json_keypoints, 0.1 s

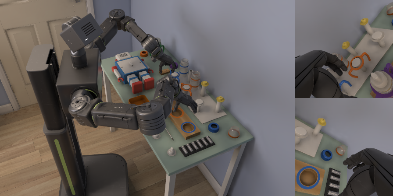R 519 -86 202, 0 0 -100, 100 0 0, 80, tips 13 -7 104, 18 86 105, 3 86 106, -11 86 102, -23 85 87. L 481 224 204, 0 0 -100, -100 -7 0, 51, tips 13 -8 105, 20 -72 105, 5 -71 105, -8 -34 52, -18 -34 48. Base. Camera 241 -1026 1147, 8 74 -67, 99 -10 0
{"right": {"points": [519.0, -87.1, 322.1, 469.1, -86.3, 202.1, 569.3, -86.7, 202.2], "thumb": [12.7, -7.0, 104.4], "index": [18.0, 85.9, 105.4], "middle": [3.3, 85.8, 105.7], "ring": [-10.6, 85.8, 102.5], "little": [-23.3, 85.4, 87.2]}, "left": {"points": [481.2, 224.3, 324.1, 445.9, 221.4, 204.1, 517.1, 226.5, 204.2], "thumb": [12.7, -7.5, 104.9], "index": [19.9, -71.6, 105.4], "middle": [5.1, -71.3, 105.3], "ring": [-8.1, -34.3, 51.9], "little": [-18.4, -33.5, 47.6]}, "base": [0.0, 0.0, 0.000]}

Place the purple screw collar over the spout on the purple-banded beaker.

{"right": {"points": [518.9, -86.1, 322.3, 469.1, -85.6, 202.3, 569.0, -85.8, 202.3], "thumb": [12.8, -6.9, 104.5], "middle": [3.3, 86.0, 105.6], "ring": [-10.6, 85.9, 102.4], "little": [-23.2, 85.6, 87.1]}, "left": {"points": [478.4, 293.6, 310.3, 431.8, 288.3, 190.3, 525.2, 298.1, 190.4], "thumb": [12.2, 4.2, 104.8], "index": [19.9, -82.9, 105.3], "middle": [5.1, -82.3, 105.2], "ring": [-8.0, -34.1, 53.7], "little": [-18.4, -33.6, 48.4]}, "base": [0.0, -0.1, -0.001]}
